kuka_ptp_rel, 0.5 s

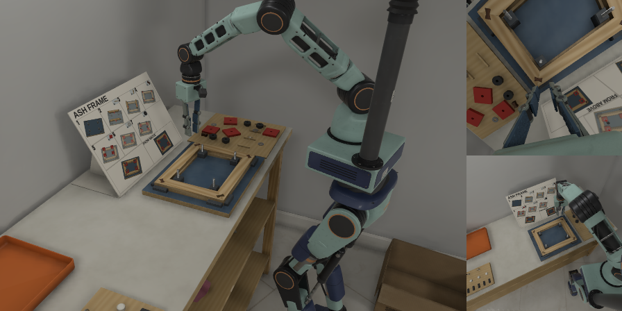R joints -46 46 -37 89 31 56 4, 546 198 98, 0 0 -100, 8 100 0, 26. Torso joints 401. Base. Camera -371 1191 772, 51 -70 -50, -80 -61 4

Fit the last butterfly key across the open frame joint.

PTP_REL {A1 14.40, A2 1.23, A3 3.84, A4 -2.68, A5 -2.61, A6 -0.60, A7 -20.12}
